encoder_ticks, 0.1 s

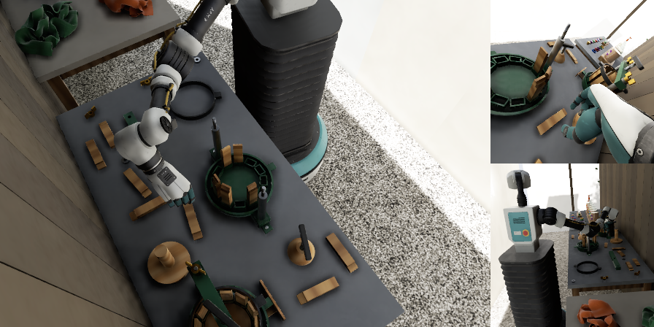R joints 38 54 69 71 -84 -42, 507 -555 151, -2 1 -100, 88 47 -1, 22, tips 15 21 124, 15 72 125, 7 43 74, -10 40 65, -22 40 58. Torso joints 309. Base. Camera 974 -546 1104, -45 17 -87, 37 93 -1
2476,2657,2828,2859,1094,1565,22,15,21,124,15,72,125,7,43,74,-10,40,65,-22,40,58,309,0,0,2048

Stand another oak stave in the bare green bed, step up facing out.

2318,2745,2909,2879,1267,1611,22,16,21,124,15,72,125,7,43,74,-10,40,66,-21,40,59,309,0,0,2048
